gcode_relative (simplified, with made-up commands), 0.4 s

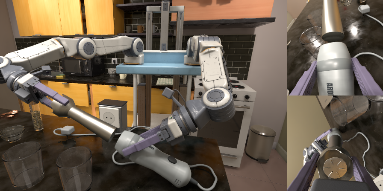R 849 -284 178, 16 90 -41, -55 -26 -79, 60. L 884 -90 91, 4 -86 -50, -97 8 -22, 61. Camera 1246 -22 344, -95 -10 -29, -10 99 0

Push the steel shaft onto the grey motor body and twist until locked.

T1 G91 G1 X2.6 Y14.8 Z-7.2 A0.0 B0.0 C0.0 S49.5
T2 G91 G1 X0.0 Y-0.1 Z0.0 A0.0 B0.0 C0.0 S51.0
